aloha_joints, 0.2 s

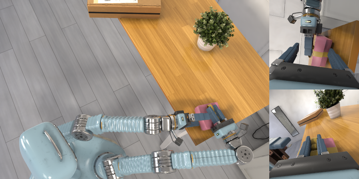R joints 52 14 -18 55 85 111 109, 402 -555 1000, 74 67 -6, 63 -72 -29, 21. L joints -69 60 14 37 -45 26 118, 341 -518 995, 42 -89 -17, -7 15 -99, 93. Torso joints 251. Camera -18 -283 2031, 36 7 -93, 29 -96 4
[-1.197, 1.049, 0.252, 0.637, -0.785, 0.460, 2.052, 0.99, 0.902, 0.245, -0.310, 0.955, 1.478, 1.938, 1.895, 0.23, 0.251]

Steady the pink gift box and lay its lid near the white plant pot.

[-1.196, 1.059, 0.247, 0.634, -0.790, 0.442, 2.054, 1.00, 0.903, 0.245, -0.306, 0.957, 1.492, 1.947, 1.943, 0.00, 0.251]
